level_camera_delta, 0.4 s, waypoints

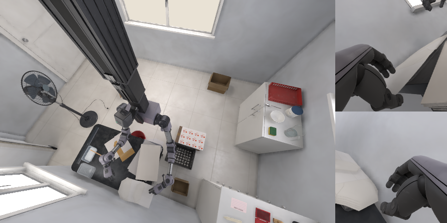R -624 1395 -118, 16 87 -47, 29 -50 -82, 30, tips 15 24 124, 22 69 125, 5 69 125, -11 40 66, -27 38 60. L -248 1520 -245, -62 71 -33, 62 71 34, 45, tips 15 -17 124, 23 -77 126, 5 -77 125, -11 -40 66, -27 -37 60. Base. Camera 2296, -5 92 39, 100 6 0

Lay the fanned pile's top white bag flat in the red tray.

R500500500500500500501t500500499i500500500m500500500r500500499l500500499 L490484494500500500495t500496499i500503500m500503499r500500499l500500499 B500500500
